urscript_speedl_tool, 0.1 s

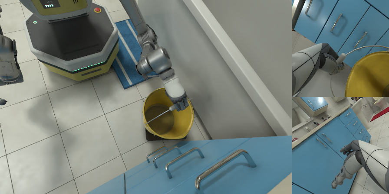R -377 405 65, 74 18 -65, -66 -3 -75, 104, tips 9 -10 133, 25 112 135, 7 113 135, -11 113 131. L 236 570 159, 49 79 -38, -21 52 83, 0, tips 18 -49 132, 20 -59 134, 6 -53 132, -11 -57 131. Camera 995, 15 93 33, 99 -15 0

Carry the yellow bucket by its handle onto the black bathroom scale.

speedl(in_tool([0.000, 0.000, 0.000, 0.00, 0.00, 0.00]), a=5) # right
rq_move(0) # right
set_thumb([0.000, 0.000, 0.000]) # right
set_index([0.000, 0.000, 0.000]) # right
set_middle([0.000, 0.000, 0.000]) # right
set_ring([0.000, 0.000, 0.000]) # right
speedl(in_tool([-0.141, -0.002, 0.069, -0.22, -0.36, -0.51]), a=5) # left
rq_move(255) # left
set_thumb([0.000, 0.000, 0.000]) # left
set_index([0.000, 0.000, 0.000]) # left
set_middle([0.000, 0.000, 0.000]) # left
set_ring([0.000, 0.000, 0.000]) # left
